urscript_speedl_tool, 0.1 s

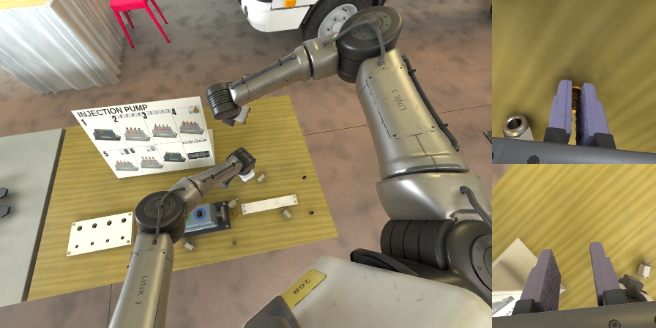R -26 523 403, 21 87 44, 91 0 -42, 33. L -12 769 257, 0 100 0, -56 0 83, 9. Base. Camera 790, 0 93 38, 100 0 0

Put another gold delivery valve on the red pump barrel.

speedl(in_tool([0.000, 0.000, 0.000, 0.00, 0.00, 0.00]), a=5) # right
rq_move(167) # right
speedl(in_tool([0.009, 0.006, -0.091, 0.00, 0.00, 0.00]), a=5) # left
rq_move(255) # left
set_base([0.000, 0.000, 0.00])
